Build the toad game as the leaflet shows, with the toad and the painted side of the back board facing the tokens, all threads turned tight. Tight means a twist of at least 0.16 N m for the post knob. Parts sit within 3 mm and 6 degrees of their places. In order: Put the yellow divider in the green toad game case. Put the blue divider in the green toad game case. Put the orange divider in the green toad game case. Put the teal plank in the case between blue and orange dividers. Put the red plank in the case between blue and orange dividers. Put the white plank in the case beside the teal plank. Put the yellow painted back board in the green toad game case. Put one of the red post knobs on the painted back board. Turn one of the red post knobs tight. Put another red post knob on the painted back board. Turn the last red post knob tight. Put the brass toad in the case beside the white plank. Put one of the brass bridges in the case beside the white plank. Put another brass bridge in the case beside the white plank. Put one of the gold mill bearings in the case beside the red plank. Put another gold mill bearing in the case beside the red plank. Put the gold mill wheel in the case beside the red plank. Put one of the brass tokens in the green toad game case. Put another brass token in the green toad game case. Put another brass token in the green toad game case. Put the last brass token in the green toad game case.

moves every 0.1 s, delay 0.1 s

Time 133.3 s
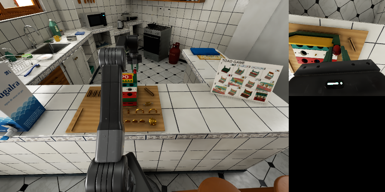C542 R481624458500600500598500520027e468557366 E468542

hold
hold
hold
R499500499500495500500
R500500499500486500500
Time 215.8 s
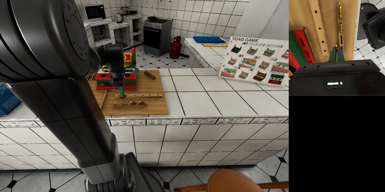C542 R468609374500600500502500400004e468513290 E468542

R465490549
R466497547
R469504543
R477511533
R485514522
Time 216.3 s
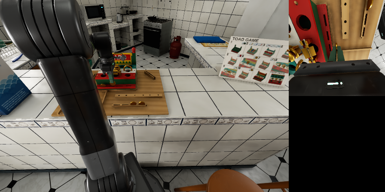C542 R450606398500600499502499400004e460518312 E468542

R492511511
R497506503
R500502500
hold
hold
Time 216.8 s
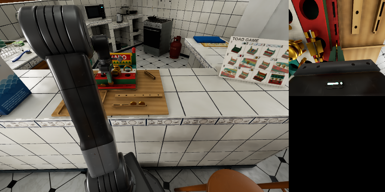C542 R446611405500600500502500400004e457520319 E468542

hold
R500499498
hold
R500501498
R500504498
R500505498
R501504498
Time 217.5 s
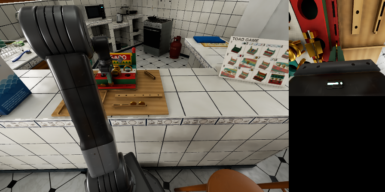C542 R446612405500600500502500400004e457520319 E468542

R501502500
R500501501
R500501500
R500503499
R500506498
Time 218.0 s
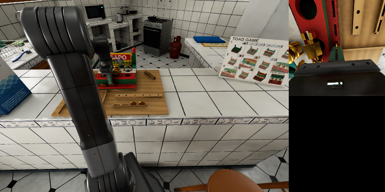C542 R446614405500600500502500400004e457521320 E468542

R500507498
R500506498
R500504499
R500502499
hold
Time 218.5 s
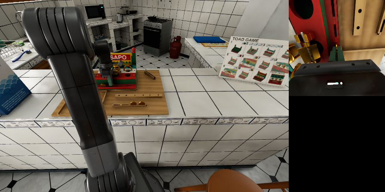C542 R446617405500600500502500400004e457521320 E468542

hold
R500500498500501500510
R500500498500501500505
R500500498500500500500
hold
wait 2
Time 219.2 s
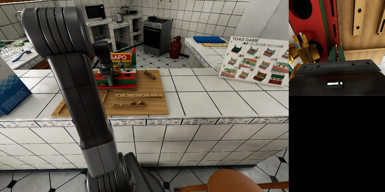C542 R446617404500600500502500400008e457521320 E468542

hold
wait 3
R501498498
hold
hold
hold
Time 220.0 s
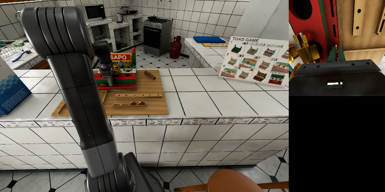C542 R446617404500600500502500400008e457521320 E468542

R500489499
R500477499
R501468498
R504466495500500500514
R516470483
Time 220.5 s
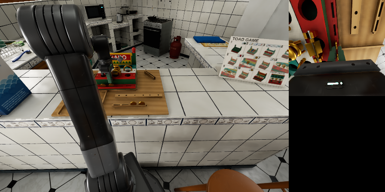C542 R446609404500600500502500400008e458520317 E468542

R530478470
R540489460
R543500457
R543509456
R543515456
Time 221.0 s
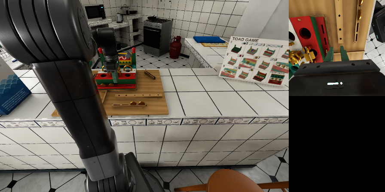C542 R462600389500600500502500400022e465514301 E468542

R541520459
R537523464
R528522472
R519519481
R511514490
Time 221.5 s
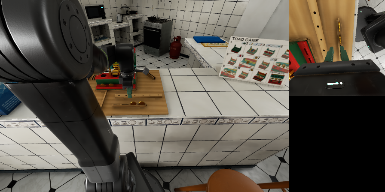C542 R483611368499600500502500400022e470512286 E468542

R505508496
R501503499
hold
R499500499
hold
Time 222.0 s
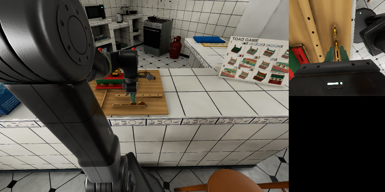C542 R485615367500600500502500400022e470512286 E468542

R499500500
R499504500
R499508501
R499510500
R499510500
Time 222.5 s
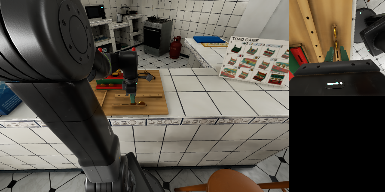C542 R485616367500600500502500400022e470513288 E468542

R500508500
R500506500
hold
hold
R499500499501500500478
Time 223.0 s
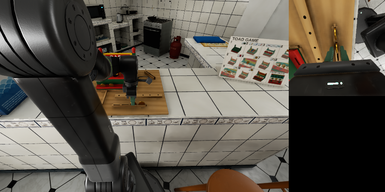C542 R485620367500600500502500400022e470513290 E468542

hold
R500499500500500500500
R500499500
hold
hold
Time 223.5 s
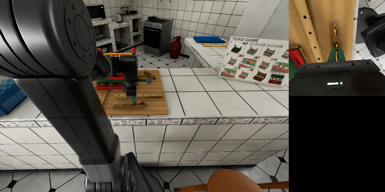C542 R485620367500600500502500400004e470513289 E468542

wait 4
R499501500
hold
hold
R499494500
R498486501
R495479507
R490475516
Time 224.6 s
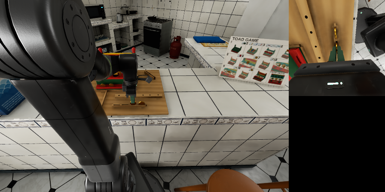C542 R484616367500600500502500400004e470513288 E468542

R481476530
R473479542
R468485548
R467489549
R468496547
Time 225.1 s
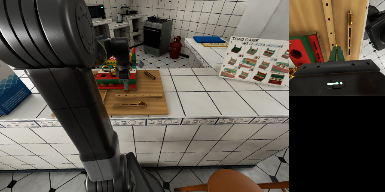C542 R473606384500600500502500400004e468514298 E468542

R471502543
R478509533
R486513522
R493511510
R497507503
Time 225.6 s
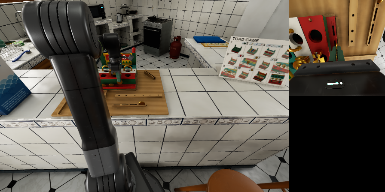C542 R460609404500600500502500400004e462519317 E468542

hold
hold
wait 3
R501499499
hold
hold
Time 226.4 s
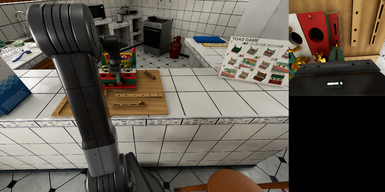C542 R460611405500600500502500400004e462520318 E468542

R500499498
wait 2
R500501499
R500503499
R500505498
R500504499
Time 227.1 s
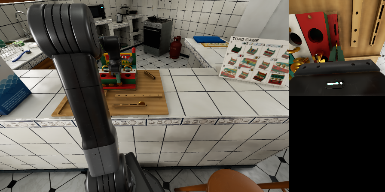C542 R460612405500600500502500400004e462520318 E468542

R500502500
R500501501
R500501500
R500502499
R500505498
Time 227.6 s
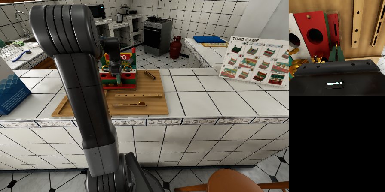C542 R460613405500600500502500400004e462520319 E468542

R500508497
R500507498
R500504499
hold
hold
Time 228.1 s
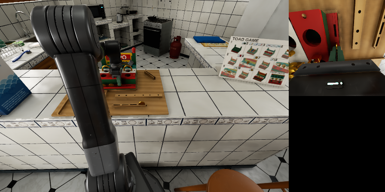C542 R460617405500600500502500400004e462520320 E468542

hold
R500499498500500500510
R500499498500500500505
hold
hold
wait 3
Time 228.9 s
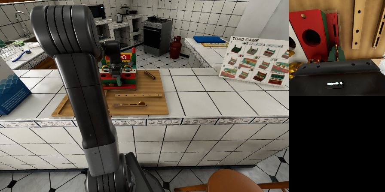C542 R460617405500600500502500400008e462520320 E468542

hold
R500489499
R500478499
R501469498
R504467494500500500514
R515471483
R527479471
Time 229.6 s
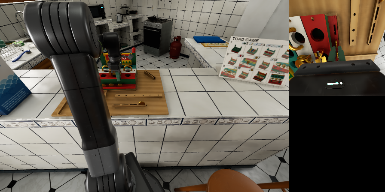C542 R461605404500600500502500400008e463519316 E468542

R537490461
R541500457
R542509455
R541515456
R539519458
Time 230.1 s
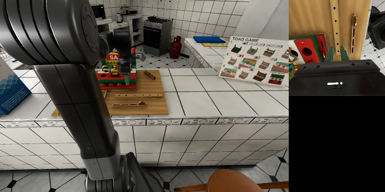C542 R481603383499600500502500400022e470513294 E468542

R535521463
R527521472
R518519481
R509514490
R504508496
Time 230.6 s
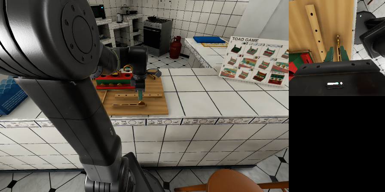C542 R496612368499600500502500400022e471513289 E468542

R501504499
hold
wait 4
R499500500
hold
R499500500
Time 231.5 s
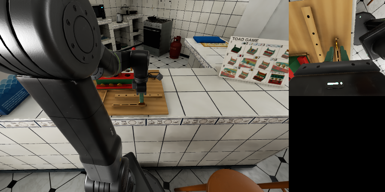C542 R497615367500600500502500400022e471513290 E468542

R499499500
hold
R499500500
R499504500
R499508499
R500510499
R500510499
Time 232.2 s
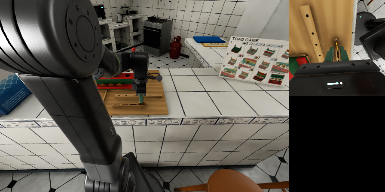C542 R496618367500600500502500400022e471513291 E468542

R500508500
R499505500
hold
hold
R500500500500500500478
hold
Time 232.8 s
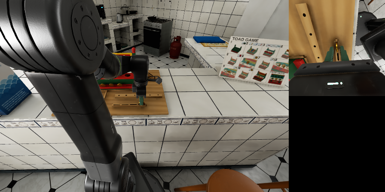C542 R496620367500600500502500400022e471513293 E468542

hold
hold
hold
hold
hold
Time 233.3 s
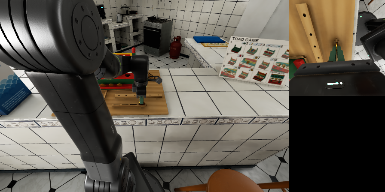C542 R496620367500600500502500400004e472513293 E468542

hold
R499493499
R499485500
R495478506
R490476516
R482477530
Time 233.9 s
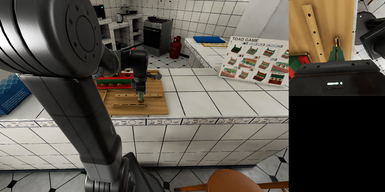C542 R494612370500600500502500400004e471513291 E468542

R475480542
R470484548
R469489549
R471496548
R474503544
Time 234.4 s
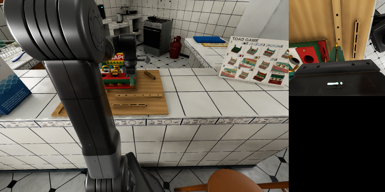C542 R481605392500600499502499400004e469515304 E468542

R480509533
R487513521
R493511510
R498506503
R500502500
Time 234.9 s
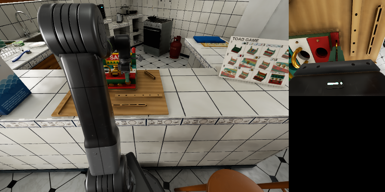C542 R474610405500600500502500400004e466520319 E468542

hold
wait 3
R500499498
R500499497
hold
hold
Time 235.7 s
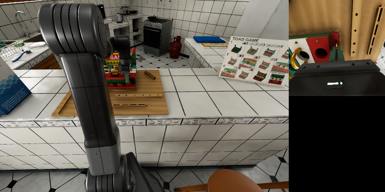C542 R474611405500600500502500400004e466520319 E468542

hold
R500501499
R500503499
R500505499
R500504499
R499502500
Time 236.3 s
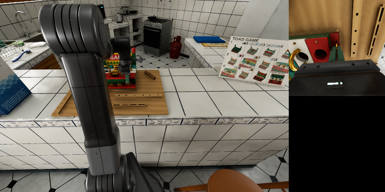C542 R474613405500600500502500400004e466520319 E468542

R499501501
R500501500
R500502498
R500505498
R500507498
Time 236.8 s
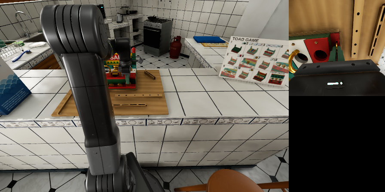C542 R474614405500600500502500400004e466520320 E468542

R500507498
R500504498
R500502499
hold
hold
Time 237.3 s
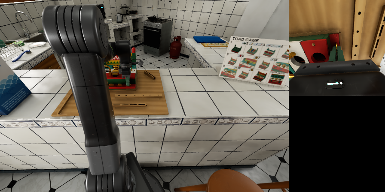C542 R474617405500600500502500400004e466521321 E468542

hold
R499499498500500500510
R499499498500500500505
hold
R500499498
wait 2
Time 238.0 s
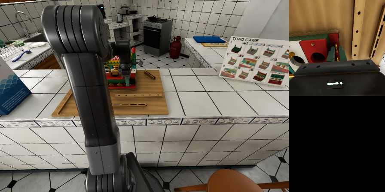C542 R474617405500600500502500400009e466520321 E468542

hold
hold
R500493499
R500483499
R499469498
R496456496
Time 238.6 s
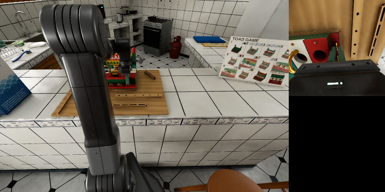C542 R474610405500600500502500400008e466519318 E468542

R487452489500500500540
R474456478500500500540
R463463469500500500540
R458469463500500500540
R456475461500500500540
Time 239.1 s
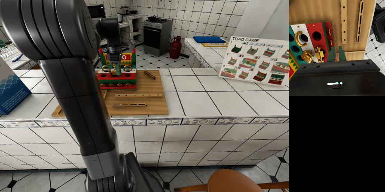C542 R459589393500600500502500400033e465515302 E468542

R455480459500500500537
R455486460
R455493461
R460501467
R470509476
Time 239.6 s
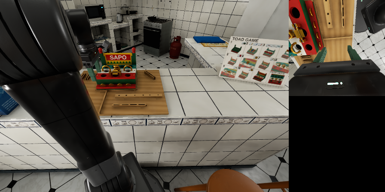C542 R437583374501600501502501400070e467513287 E468542

R481511486
R490509493
R496505497
R499503499
hold
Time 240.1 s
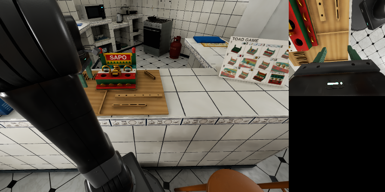C542 R431586369500600500502500400070e467512285 E468542

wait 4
R501500500
hold
R500500500
hold
hold
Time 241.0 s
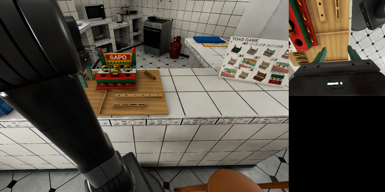C542 R431587370500600500502500400070e467513286 E468542

hold
hold
hold
hold
hold
